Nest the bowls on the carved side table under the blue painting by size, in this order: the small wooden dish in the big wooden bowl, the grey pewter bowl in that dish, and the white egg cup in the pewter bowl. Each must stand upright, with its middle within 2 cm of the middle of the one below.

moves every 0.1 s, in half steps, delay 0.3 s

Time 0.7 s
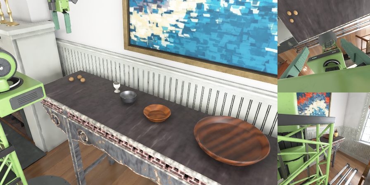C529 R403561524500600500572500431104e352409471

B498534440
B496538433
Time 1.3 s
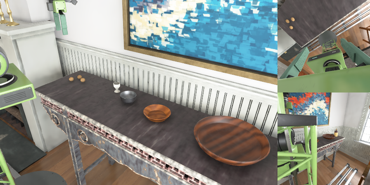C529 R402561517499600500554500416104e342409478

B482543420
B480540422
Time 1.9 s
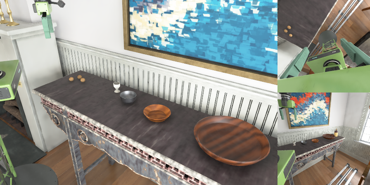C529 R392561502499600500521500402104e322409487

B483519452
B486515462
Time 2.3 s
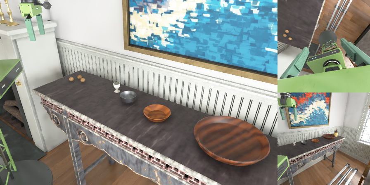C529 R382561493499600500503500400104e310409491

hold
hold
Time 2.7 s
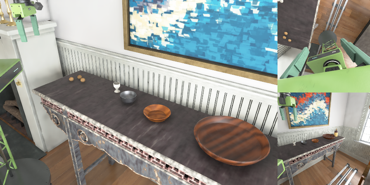C529 R377561489500600500496500400104e305409493

hold
hold
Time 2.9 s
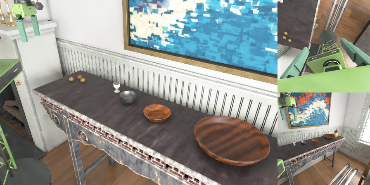C529 R378561489499600500496500400104e305409493

R503502500500500500460
R519512499500504497460
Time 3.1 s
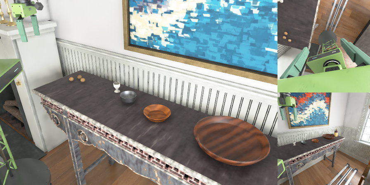C529 R378561489499600500496500400104e305409493

R539526497499510496460
R564546497500516493460
R583560496499520488460
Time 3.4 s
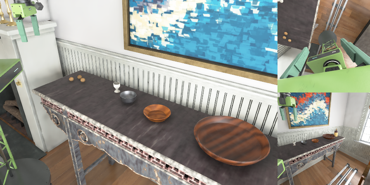C529 R378561489499600500496500400104e305409493

R591566495501522487460
R593566496502522486465
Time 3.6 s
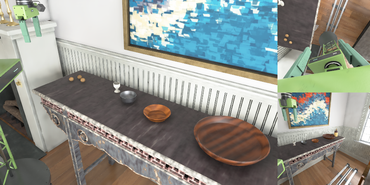C529 R381564489501600500492500400083e310409493

R594566495502522486500
R594568495501522484500
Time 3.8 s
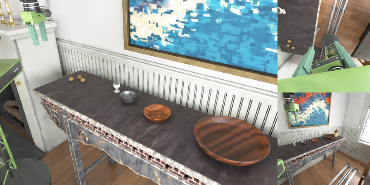C529 R390570489505600499485500401054e323411492

R594568495501524484500
R593568496502524486500
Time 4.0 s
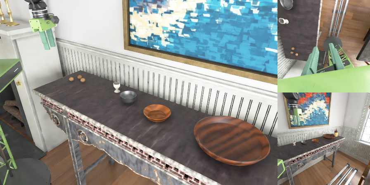C529 R400577488509600500477502403025e337414491

R594568495504522485500
R594568495504522485500
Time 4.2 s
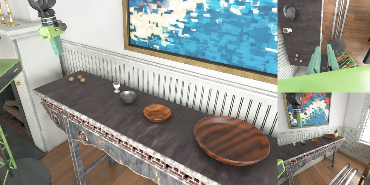C529 R410584488514599499469504405019e351418491

R591568495504524485500
R591568495506524484500
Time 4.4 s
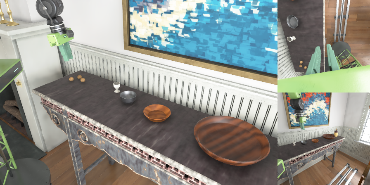C529 R420592487518598499461506408019e364423490

R591568495507524485500
R593568496507522485500
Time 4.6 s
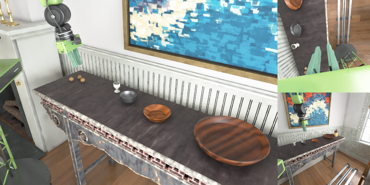C529 R430599487523597499454510412019e376429490

R593570496507522485500
R593570496509524484500
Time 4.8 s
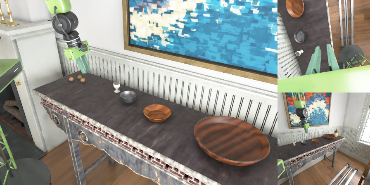C529 R439606486528596498447514416019e387435489

R591568495509524484500
R590568496509522484500
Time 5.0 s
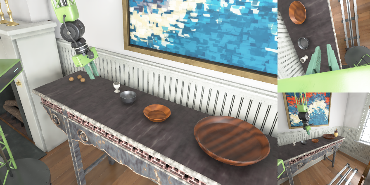C529 R447612486531595498442518420019e397443489

R590570496510522483500
R591572495510522483500
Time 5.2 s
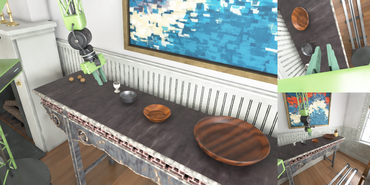C529 R459621486537593498435524428019e407450488

R591570495511522485500
R590568496511522485500
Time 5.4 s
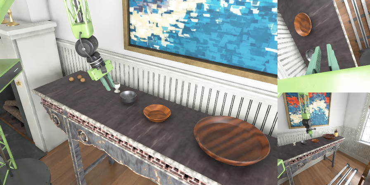C529 R468629485542591498431530434019e416458488

R587568495513522484500
R584566495511520485500
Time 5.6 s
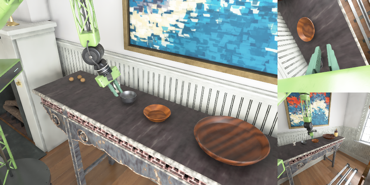C529 R478636485546589498428536441019e424467487

R568552496508514487500
R546534500506510491500
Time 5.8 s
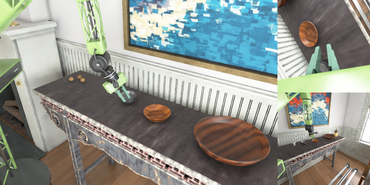C529 R487644484551586498425542449019e431476487

R522516500504506495500
R509504499
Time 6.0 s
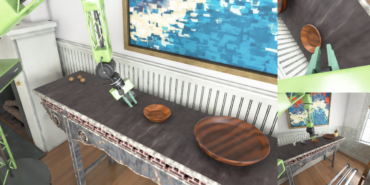C529 R496651484555584497424548457019e438485487

hold
hold
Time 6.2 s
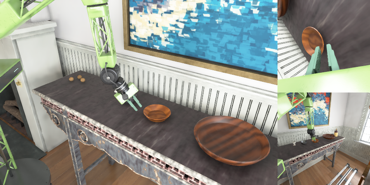C529 R502655484557582497424552461019e441490487

R513516501
R527532503
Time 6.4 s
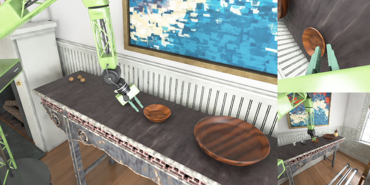C529 R503656484558581497424553462019e442491487

R536542502
R534540500
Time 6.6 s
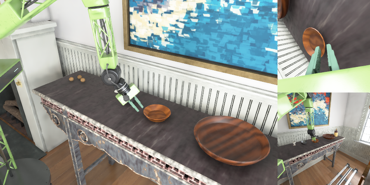C529 R503656484558581497424553462019e442491487

R530538498
R524532500
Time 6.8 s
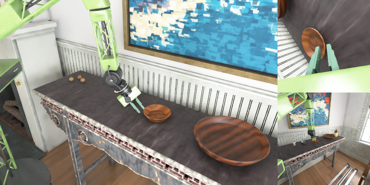C529 R505659484558581497424553462019e444495487

R513518501
hold
